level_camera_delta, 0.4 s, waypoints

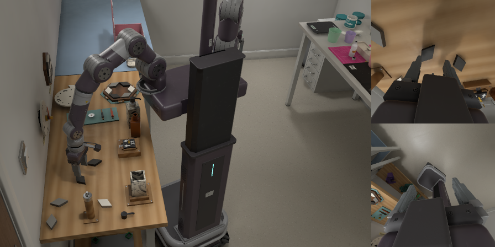R 288 1059 1858, 0 100 0, 97 0 -23, 94. L -395 1275 1184, 1 100 1, 22 -1 97, 56. Base. Camera 1336, 3 64 76, 100 -5 0

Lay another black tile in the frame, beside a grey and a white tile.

R500500501500500500500 L496508480499499500500 B500500500
